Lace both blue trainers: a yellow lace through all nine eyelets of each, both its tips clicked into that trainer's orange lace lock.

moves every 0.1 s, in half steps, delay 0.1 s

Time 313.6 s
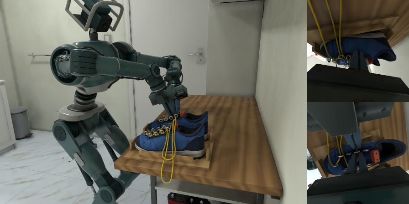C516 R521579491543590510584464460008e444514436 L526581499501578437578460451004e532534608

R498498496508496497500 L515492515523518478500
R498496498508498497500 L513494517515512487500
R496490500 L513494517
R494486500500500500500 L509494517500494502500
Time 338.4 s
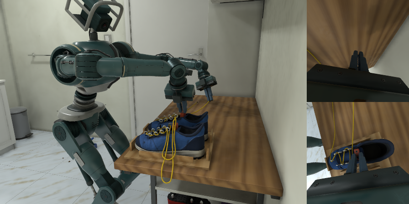C516 R530570483519588544590502457008e448517438 L579584565514582445573454450004e520535648

L507502510
L507502510
L509502509502500498500
L509502509
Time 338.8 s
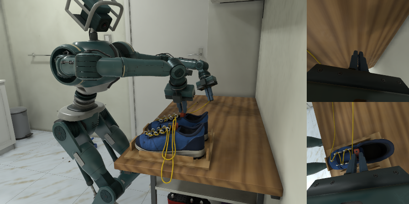C516 R530570483519588544590502457008e448517438 L581584567514582445573454450004e520535649

L509502509e500492502
L507502510
L507500510500498500500
L507502510
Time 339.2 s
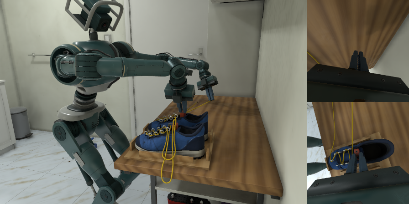C516 R530570483519588544590502457008e448516438 L582584569515583446573454449004e520534649

L509504511
R502502500 L500502498
hold
L500500498
